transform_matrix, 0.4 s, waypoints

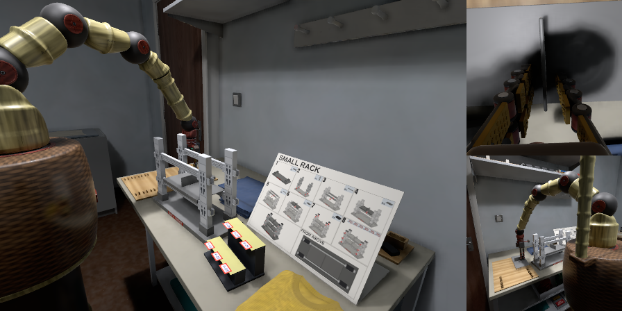R 664 252 48, 0 0 -100, 100 -2 0, 29. Base. Camera 162 -830 514, 56 78 -29, 81 -58 1
matrix: 0.016 1.000 -0.004 0.664 1.000 -0.016 -0.001 0.252 -0.001 -0.004 -1.000 0.048; gripper: 0.029
base: 0.000 0.000 0.000

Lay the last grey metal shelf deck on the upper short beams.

matrix: 0.017 1.000 -0.003 0.665 1.000 -0.017 0.000 0.252 0.000 -0.003 -1.000 0.048; gripper: 0.000
